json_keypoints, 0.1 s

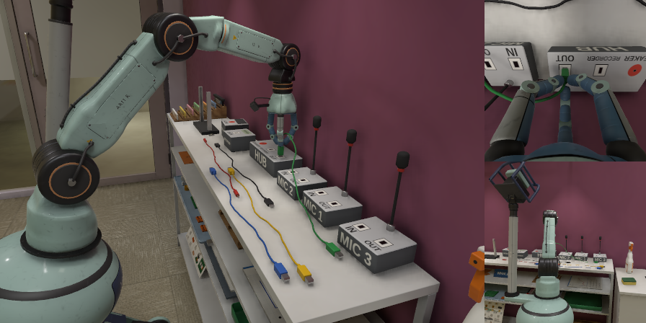R 546 157 110, 1 -1 -100, 49 87 0, 9, tips 0 -11 147, 11 6 147, -12 7 147. Base. Camera 113 -781 424, 29 89 -35, 95 -31 0
{"arm": {"points": [544.0, 158.2, 229.8, 538.7, 144.5, 109.8, 552.8, 169.5, 109.8], "thumb": [0.0, -10.9, 146.8], "index": [11.0, 6.2, 146.7], "middle": [-11.6, 6.9, 146.6]}, "base": [0.0, 0.0, 0.000]}

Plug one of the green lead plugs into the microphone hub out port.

{"arm": {"points": [543.7, 157.2, 229.8, 540.5, 147.3, 109.8, 550.4, 164.8, 109.8], "thumb": [0.0, -5.9, 146.8], "index": [6.0, 4.2, 146.7], "middle": [-7.6, 3.9, 146.6]}, "base": [-0.1, 0.0, 0.000]}
